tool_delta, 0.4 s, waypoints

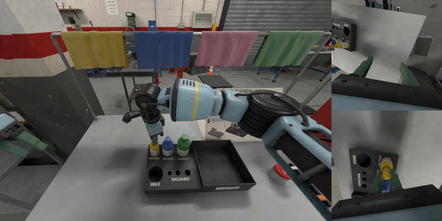R -50 388 297, 1 100 0, -39 1 92, 22. L -426 314 200, 36 93 3, -93 36 -5, 75. Base. Camera 1336, 0 62 79, 100 0 0

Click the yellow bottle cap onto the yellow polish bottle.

R500500506500500500478 L500500500 B500500500
